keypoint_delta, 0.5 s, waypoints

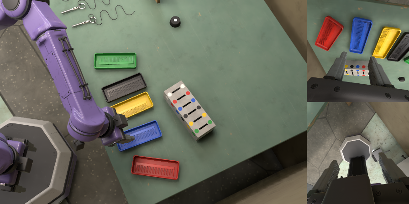R -323 882 124, 0 100 0, -14 0 -99, 94. L -71 961 247, 38 91 14, -36 0 93, 50. Camera 1098, 1 94 33, 100 -1 0

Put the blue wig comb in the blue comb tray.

done
